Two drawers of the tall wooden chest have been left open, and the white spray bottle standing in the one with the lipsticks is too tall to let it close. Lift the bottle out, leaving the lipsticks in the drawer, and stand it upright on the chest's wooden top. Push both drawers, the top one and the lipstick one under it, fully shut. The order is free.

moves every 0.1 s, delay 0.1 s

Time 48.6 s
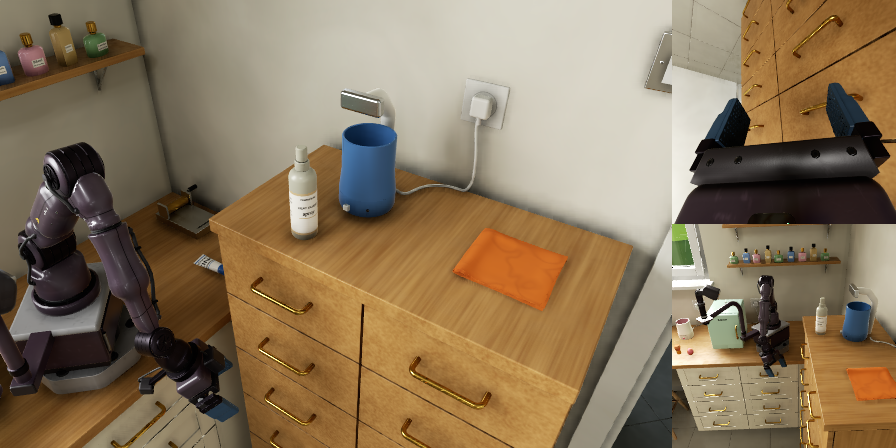C536 R448707399550586513474501597093e399600420

hold
R500500500
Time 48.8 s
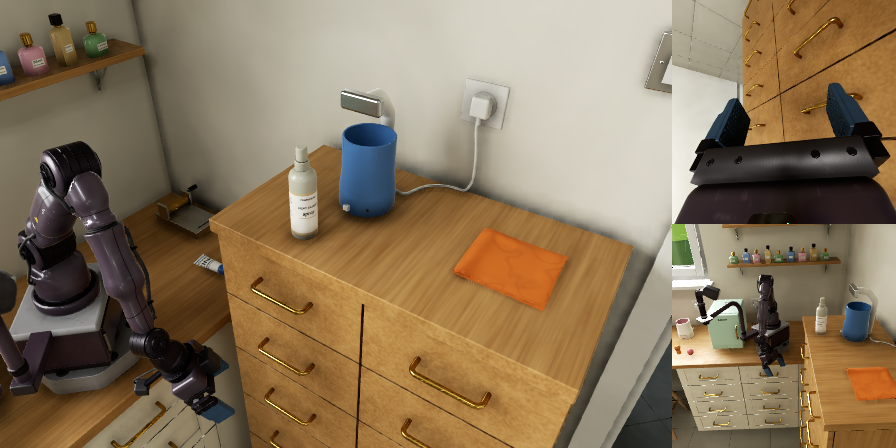C536 R447706398550586513474501597093e398600420

hold
hold
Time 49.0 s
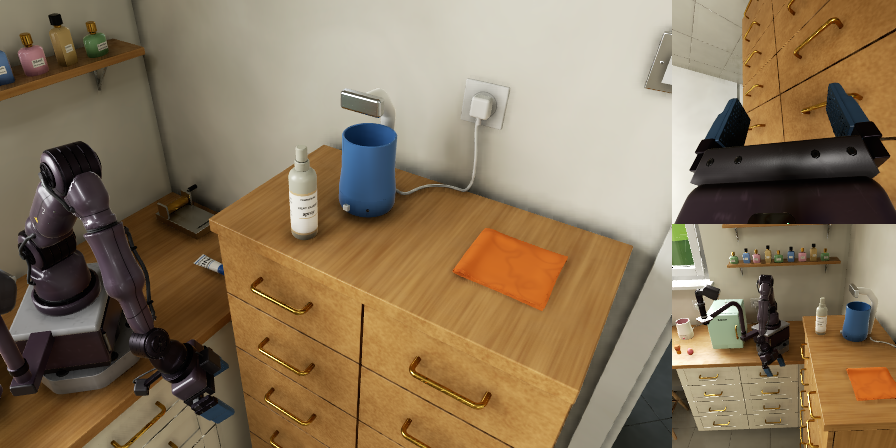C536 R447706398550586513474500597093e398600420

hold
hold
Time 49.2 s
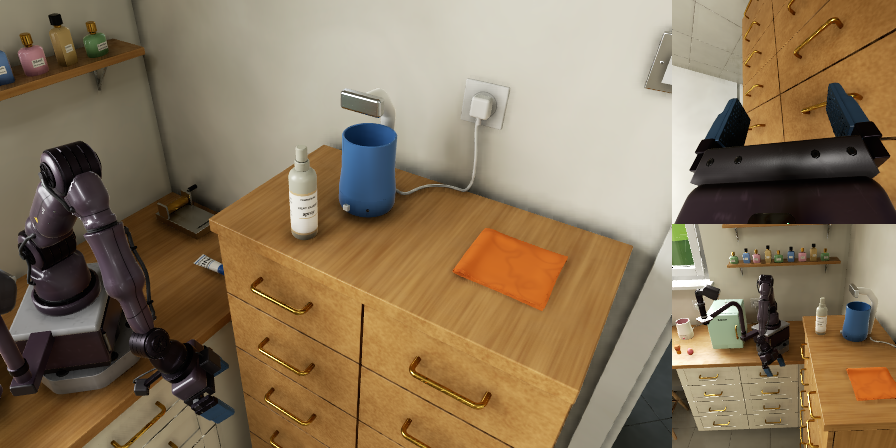C536 R447706398550586513474501597093e398600420

hold
hold
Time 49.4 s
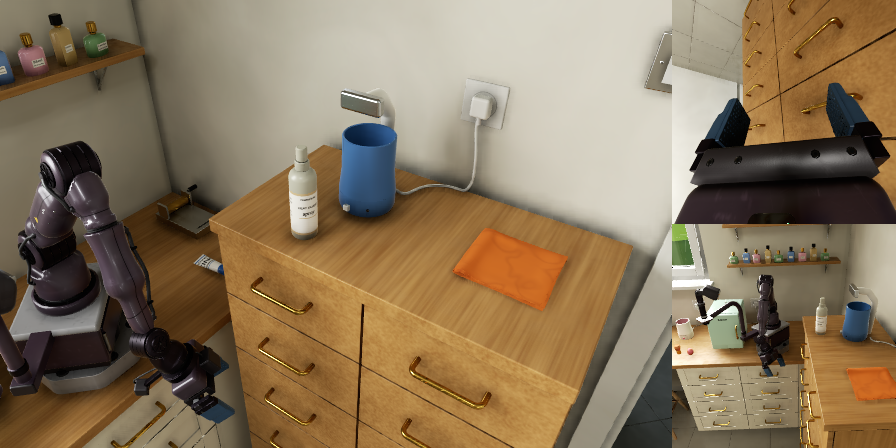C536 R447706398550586513474501597093e398600420

hold
hold
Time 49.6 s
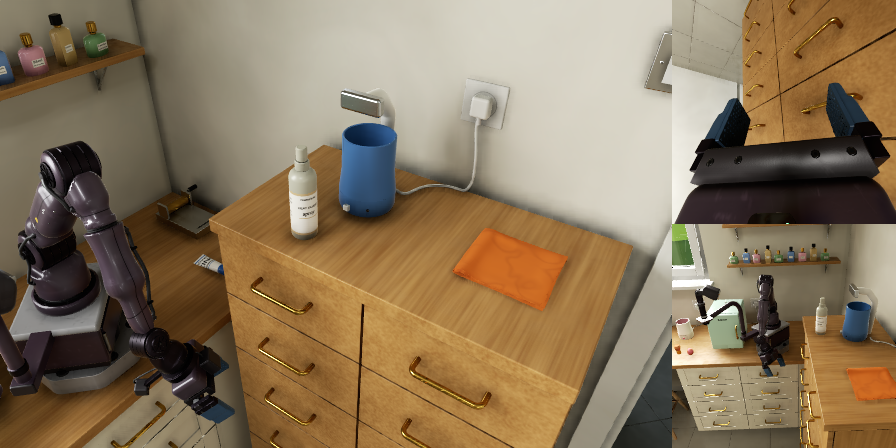C536 R447706398550586513474501597093e398600420

done
